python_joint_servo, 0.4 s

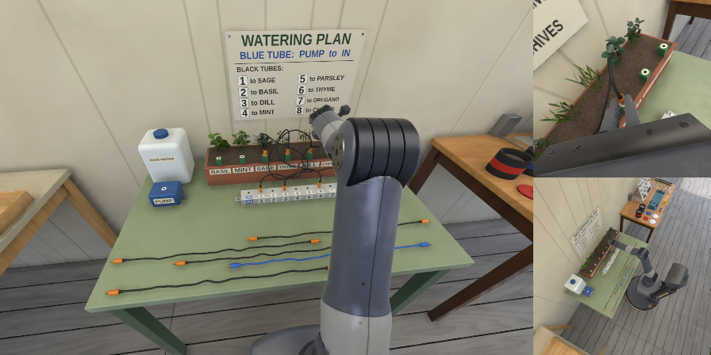R joints 8 38 65 -35 42 51, 696 -180 170, 53 -47 -71, -65 -76 1, 12. Torso joints 375. Base. Head -6 41. Camera 25 145 609, 75 -7 -66, -10 -100 0
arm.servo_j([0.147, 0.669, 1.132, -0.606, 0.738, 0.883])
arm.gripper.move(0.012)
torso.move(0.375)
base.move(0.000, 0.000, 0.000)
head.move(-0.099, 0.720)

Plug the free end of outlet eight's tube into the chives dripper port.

arm.servo_j([0.149, 0.685, 1.113, -0.601, 0.738, 0.876])
arm.gripper.move(0.000)
